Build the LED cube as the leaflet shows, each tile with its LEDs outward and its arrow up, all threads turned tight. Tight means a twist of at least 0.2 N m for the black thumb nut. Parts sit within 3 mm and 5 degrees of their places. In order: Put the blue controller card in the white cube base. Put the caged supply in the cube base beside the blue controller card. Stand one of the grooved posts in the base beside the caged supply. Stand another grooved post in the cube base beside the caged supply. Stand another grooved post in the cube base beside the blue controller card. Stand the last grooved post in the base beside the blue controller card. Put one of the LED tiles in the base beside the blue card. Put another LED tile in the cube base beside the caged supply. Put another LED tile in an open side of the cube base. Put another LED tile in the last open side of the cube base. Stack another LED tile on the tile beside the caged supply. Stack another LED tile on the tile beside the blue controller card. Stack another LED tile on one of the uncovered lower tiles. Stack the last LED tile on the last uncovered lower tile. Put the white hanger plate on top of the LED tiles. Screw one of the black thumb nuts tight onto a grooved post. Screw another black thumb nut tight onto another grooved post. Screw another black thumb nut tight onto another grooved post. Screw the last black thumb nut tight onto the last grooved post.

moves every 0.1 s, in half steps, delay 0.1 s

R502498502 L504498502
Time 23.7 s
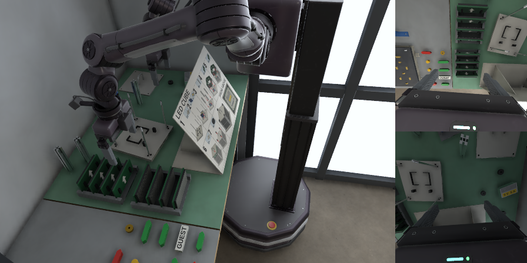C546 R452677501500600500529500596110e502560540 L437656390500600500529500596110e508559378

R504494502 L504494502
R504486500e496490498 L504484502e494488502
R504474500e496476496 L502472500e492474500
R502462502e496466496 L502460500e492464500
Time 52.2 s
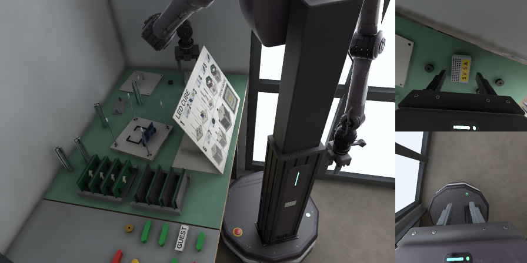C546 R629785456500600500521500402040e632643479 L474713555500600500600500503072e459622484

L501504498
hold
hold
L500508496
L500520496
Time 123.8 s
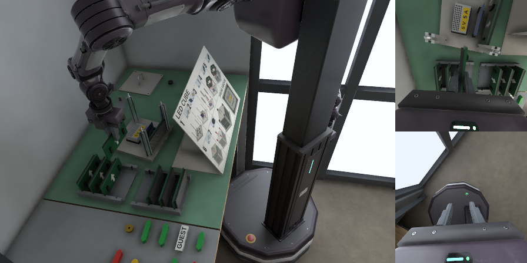C546 R621785489500600500560500420040e614643510 L415684430500600500595500470011e451564389

L490440600500506500500
L487448602500506500500
L487458602500508500500
L490476590500506500500
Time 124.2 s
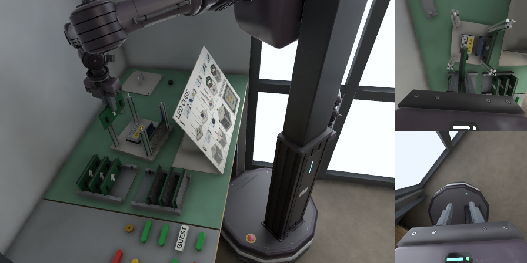C546 R621785489500600500560500420040e614643510 L412671453500600500594500465011e446570396

L494496571500504500500
L497520541
L502536516
L504536502
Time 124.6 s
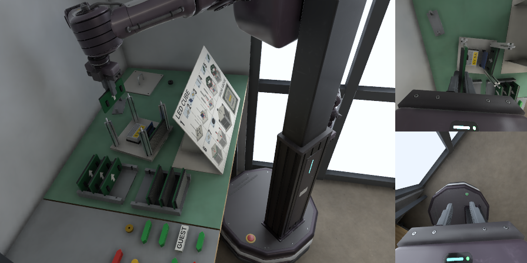C546 R621785489501600500560500420040e614643510 L409671468500600500592500461011e440578407

L503526498
L503514498
L503504500
hold
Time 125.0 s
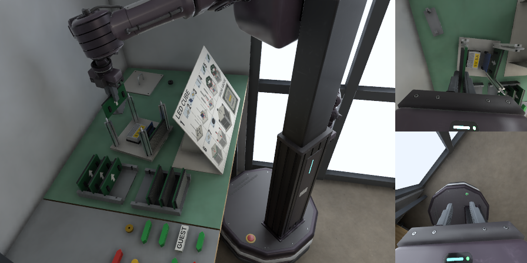C546 R621785489500600500560500420040e614643510 L409677469500600500592500461011e440580408

hold
hold
hold
L503496498500502500500
hold
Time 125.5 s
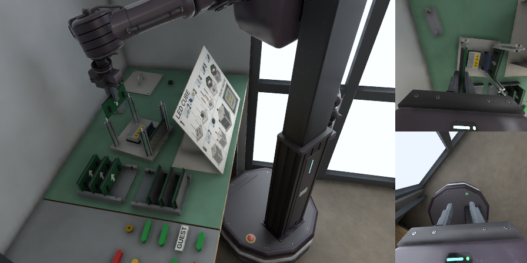C546 R621785489500600500560500420040e614643510 L409677469500600500592500461011e440580408

L504496499
hold
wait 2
L504500499
L504504499
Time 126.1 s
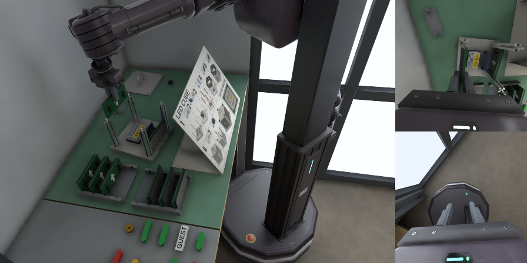C546 R621785489500600500560500420040e614643510 L410677469500600500592500461011e440580408

L504506499498500501500
L503506500
L503508500
L502506499
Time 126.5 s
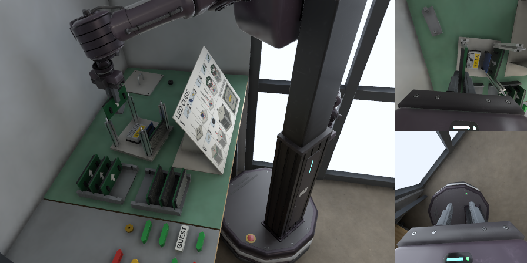C546 R621785489500600500560500420040e614643510 L410679469500600499592500461011e440580409

L502502499
hold
hold
hold
L503508500
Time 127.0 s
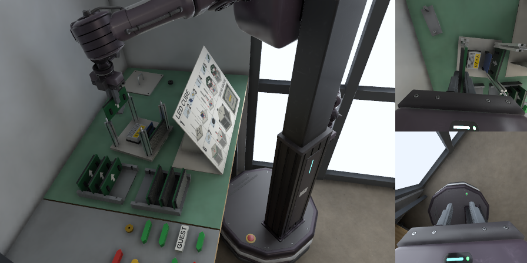C546 R621785489500600500560500420040e614643510 L410680469500600499592500461011e440581409

L503522500
L504542499
L504558499
L502566499
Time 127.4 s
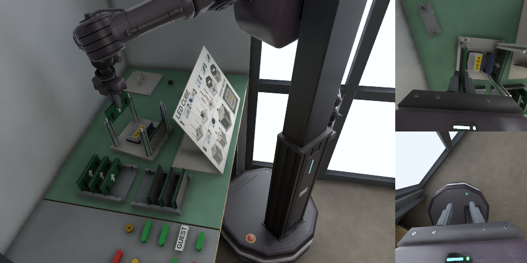C546 R621785489500600500560500420040e614643510 L410687469500600499592500461011e440583410

L502568499e497526524
L504568499e497526527
L503564500
L502550499
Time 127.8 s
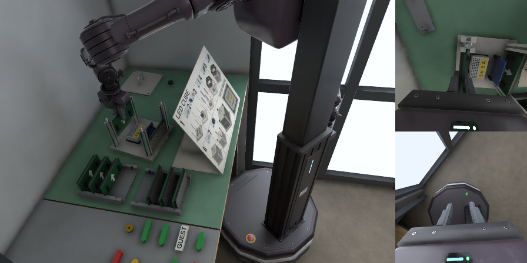C546 R621785489500600500560500420040e614643510 L410703469500600499592500460011e439589416

L503534498
L504520499
L504512499
L502506499
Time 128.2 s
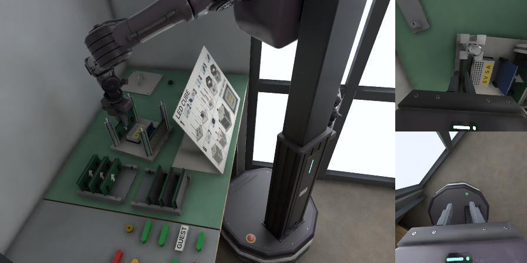C546 R621785489500600500560500420040e614643510 L410711469500600499592500461011e439594419

hold
hold
L502500499498498501513
hold
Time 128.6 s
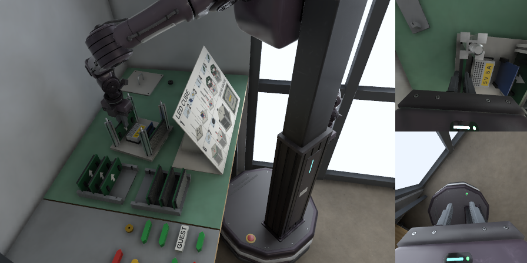C546 R621785489500600500560500420040e614643510 L410711469500600500592500461011e439594420

L502500499498500501500
hold
hold
L503498500
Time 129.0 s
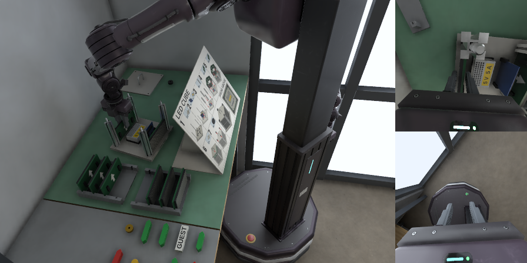C546 R621785489500600500560500420040e614643510 L410712469500600500592500461024e439594420

hold
hold
hold
hold
L502484499500500500504
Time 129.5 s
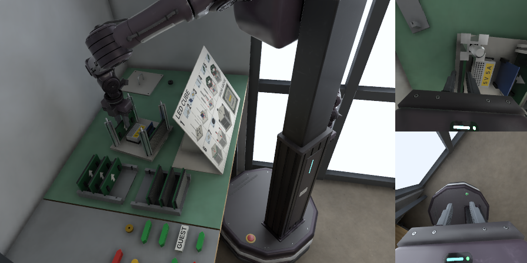C546 R621785489500600500560500420040e614643510 L410711469500600499592500461024e439594420

L503470500
L503454498
L511444492
L526454474500498500500
